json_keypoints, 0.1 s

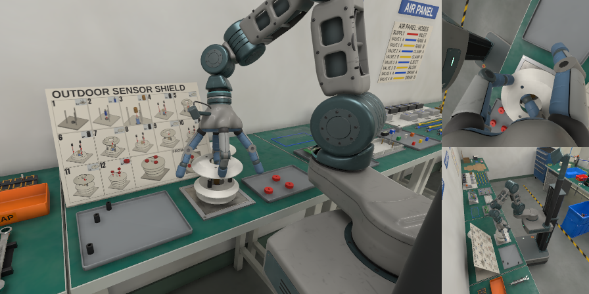R 381 186 108, -37 7 -93, 91 -17 -38, 15, tips 0 -16 154, 97 0 156, 0 18 155, -97 0 155. Base. Camera -136 396 411, 85 -34 -40, -35 -94 5
{"arm": {"points": [425.8, 177.9, 219.1, 365.5, 188.9, 114.5, 397.3, 183.1, 101.4], "thumb": [0.0, -16.2, 154.4], "index": [97.5, 0.0, 155.5], "middle": [0.0, 17.7, 155.3], "ring": [-97.5, 0.0, 155.5]}, "base": [0.0, 0.0, 0.000]}

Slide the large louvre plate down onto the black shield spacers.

{"arm": {"points": [425.8, 177.9, 219.5, 371.7, 187.9, 112.3, 391.3, 184.3, 104.2], "thumb": [0.0, -16.2, 153.9], "index": [97.2, 0.0, 155.6], "middle": [0.0, 16.3, 154.3], "ring": [-97.2, 0.0, 155.6]}}
